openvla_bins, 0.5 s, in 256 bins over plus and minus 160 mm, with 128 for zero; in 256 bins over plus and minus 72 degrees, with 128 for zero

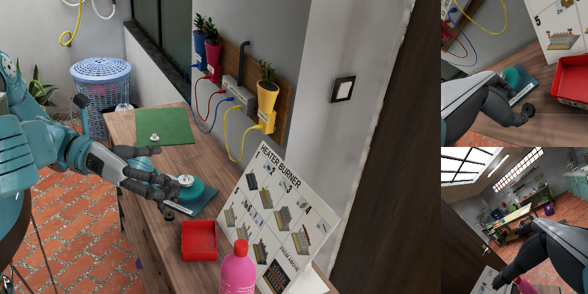R -106 38 722, 89 5 46, 36 54 -76, 96, tips 15 -12 123, 21 106 124, 4 106 125. L -162 182 1222, 0 85 52, -53 44 -72, 29, tips 15 -17 124, 15 -78 125, 6 -44 74. Base. Camera 877, 5 -84 -54

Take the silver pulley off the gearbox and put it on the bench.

128 128 128 128 128 128 255 128 128 128 128 128 128 128 128 128 131 49 125 115 133 101 75 128 128 128 128 128 128 128 128 128 128 128 128
